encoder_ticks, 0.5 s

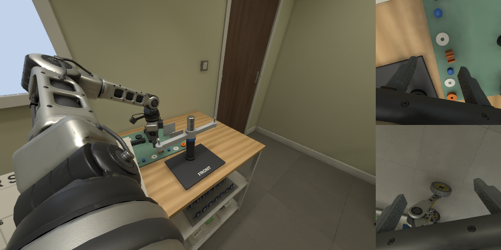R joints 91 135 -123 122 -109 63 -128, 100 -500 791, 0 0 -100, -87 -50 0, 110. L joints 28 113 -58 96 110 -62 -43, 254 590 904, -1 0 -100, 46 89 -1, 68. Torso joints 394. Base. Head 55 30. Camera 92 74 1293, 50 71 -50, 82 -57 0
3079,3584,650,3438,805,2768,590,110,2370,3333,1388,3136,3298,1338,1559,68,394,0,0,2048,2674,2389

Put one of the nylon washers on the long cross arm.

3079,3584,650,3438,805,2768,590,110,2363,3288,1286,3101,3290,1444,1485,68,394,0,0,2048,2674,2389
